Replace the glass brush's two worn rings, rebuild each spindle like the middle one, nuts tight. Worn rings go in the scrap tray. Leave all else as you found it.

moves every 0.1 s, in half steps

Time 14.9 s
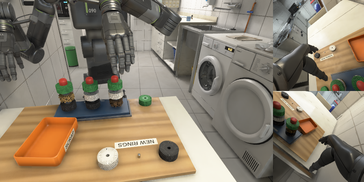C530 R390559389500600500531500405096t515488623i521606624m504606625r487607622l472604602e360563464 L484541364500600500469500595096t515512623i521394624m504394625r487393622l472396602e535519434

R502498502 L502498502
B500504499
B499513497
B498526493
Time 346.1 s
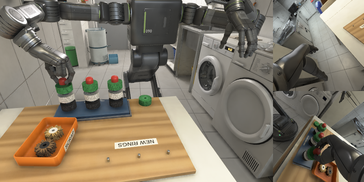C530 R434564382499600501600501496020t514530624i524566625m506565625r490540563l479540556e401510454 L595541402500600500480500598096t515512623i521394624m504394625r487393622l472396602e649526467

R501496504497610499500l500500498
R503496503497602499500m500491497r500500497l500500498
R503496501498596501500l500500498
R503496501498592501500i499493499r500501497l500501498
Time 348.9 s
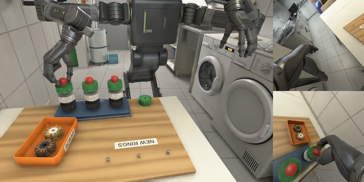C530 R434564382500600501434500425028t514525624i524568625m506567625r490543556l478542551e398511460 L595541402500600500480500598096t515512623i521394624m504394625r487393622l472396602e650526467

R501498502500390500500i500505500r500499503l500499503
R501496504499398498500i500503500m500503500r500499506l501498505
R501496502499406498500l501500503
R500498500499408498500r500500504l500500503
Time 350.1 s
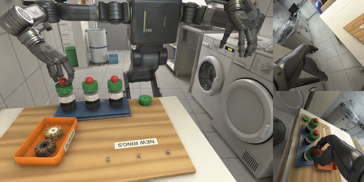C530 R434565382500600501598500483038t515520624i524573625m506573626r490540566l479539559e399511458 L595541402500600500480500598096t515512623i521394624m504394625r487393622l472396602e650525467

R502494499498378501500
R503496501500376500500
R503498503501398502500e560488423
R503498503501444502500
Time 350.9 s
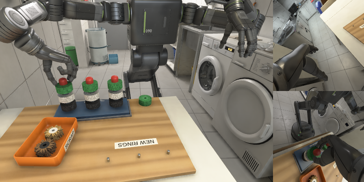C530 R434564382500600500574500567038t515520624i524573625m506573626r490540566l478539560e413506437 L595541402500600500480500598096t515512623i521394624m504394625r487393622l472396602e649526467

R501498502500504500500t500503500i500498500m500497500
R501496502500508500500t500508500i500493500m500492500
R501496502500512500500t500512500i500489500m500488500
R501496502500516500500t500503500i500497500m500498500
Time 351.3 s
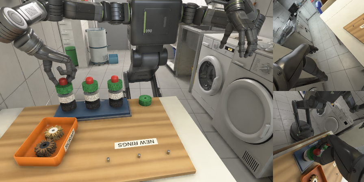C530 R434564382500600500578500563025t515527625i524567625m506566626r490540566l478539560e412507438 L595541402500600500480500598096t515512623i521394624m504394625r487393622l472396602e649526467

R501498502500524500500t501505499i500499500m500498499r500500499l501501499
R501498502500538500500t501510497i499498499m500495497r500500497l501500497
R501498502498570501500t502515496i499494498m500492497l501500497
R501496504498598501500t502513496r500500497l501500497e443510582 Le500498500
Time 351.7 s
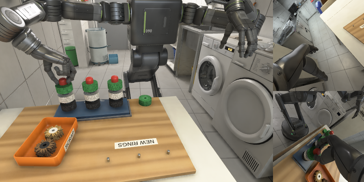C530 R434564381499600500593501537021t515530624i523566625m506565625r490540563l479539557e407508444 L595541402500600500480500598096t515512623i521394624m504394625r487393622l472396602e649526467

R501496504500614500500t502514496i499492498m500492498r500500497l501501497
R501496504500616500500
R503496503497612499500r500500497l500500498
R503496503497604499500t502513496i499493498r500501497l500500498
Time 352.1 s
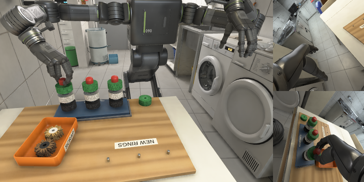C530 R434564382499600501594501466020t514530624i524565625m506565625r490540561l479540555e396513464 L595541402500600500480500598096t515512623i521394624m504394625r487393622l472396602e650526467

R503496501498596501500
R503496501500592500500
R503496501500588500500r500501498l500501498
R503496501500588500500
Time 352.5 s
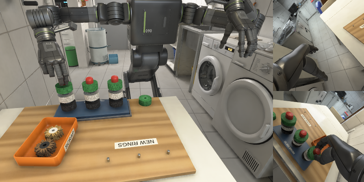C530 R434564382500600501544501410020t514530624i524565625m507565625r490541558l479540552e393518474 L595541402500600500480500598096t515512623i521394624m504394625r487393622l472396602e650526467

R503496501498588501500
R503496501498590501500r500501499l500501499
R500496500500594500500
R500496500500598500500
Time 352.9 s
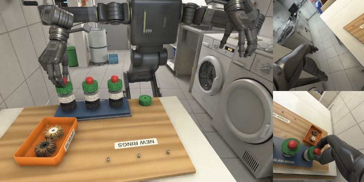C530 R434564382500600500481500402020t515530624i524565625m507565625r490542556l478541551e394516471 L595541402500600500480500598096t515512623i521394624m504394625r487393622l472396602e650526467

R500496500500606500500e526460421 Le500498500
R500496500500614500500
R500496500500618500500
R500498500501618502500
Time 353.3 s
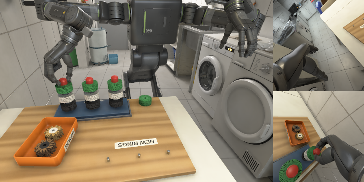C530 R434564382501600500416500445020t515529624i524564625m507564625r490542556l478542551e401508454 L595541402500600500480500598096t515512623i521394624m504394625r487393622l472396602e650526467

R500496500501618502500e564470409
R500496500500616500500
R501496502502582499500
R499496503502536499500
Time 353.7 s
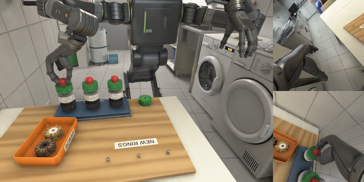C530 R434564382500600500401500517020t514529624i524564625m507564625r490542556l478542551e412505438 L595541402500600500480500598096t515512623i521394624m504394625r487393622l472396602e650526467

R499496503
R499496503500502500500t504515496i499495499r499501500
hold
Rt503513497i499496499m499495498
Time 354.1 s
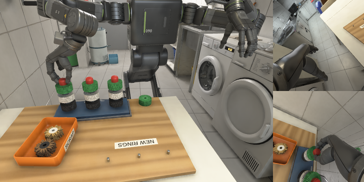C530 R434564382499600500402499521020t514529624i524564625m506564625r490543556l478542551e413505438 L595541402500600500480500598096t515512623i521394624m504394625r487393622l472396602e650526467

R501496502500496500500t501506499i500498499m500498499
R499496503500486500500t499500500i500500499m500501500r501499500
R499496503501450497500t500499500i500501500e480496528
R498498501501408497500t500498500i500502500m500502500
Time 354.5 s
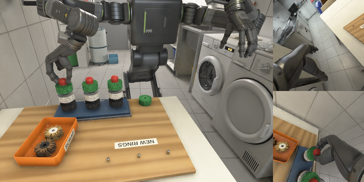C530 R434564381500600500400500505024t514527624i524565624m506565626r490542556l478542551e411504440 L595541402500600500480500598096t515512623i521394624m504394625r487393622l472396602e650526467

R501498502500384500500t499498500i500503501m500502500
R499498504500378500500t499496499i500505500m500505500
R501498504500378500500t500494500i500506501m500507500r500498503l500499503
R501498502500380500500t501496500i500505500r500499506
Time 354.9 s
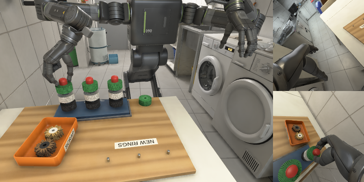C530 R434564382500600501431500428033t514522624i524570625m506570626r491541557l478541551e398511459 L595541402500600500480500598096t515512623i521394624m504394625r487393622l472396602e650526467

R503498501500388500500l501498506
R501498502499396498500r499500503l500499504
R501498502499404498500r499500502
R501496502497408499500r500500502l500500502
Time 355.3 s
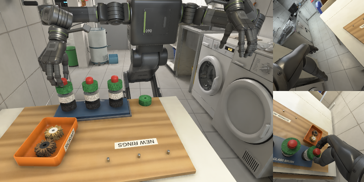C530 R434564382499600501500501400038t515520624i524573625m506573626r490540562l478540557e393517473 L595541402500600500480500598096t515512623i521394624m504394625r487393622l472396602e650526467

R503496501497410499500r500500502
R500498500499412498500r500500502l501500502
R500498500499412498500r500500502
R502496499500412500500
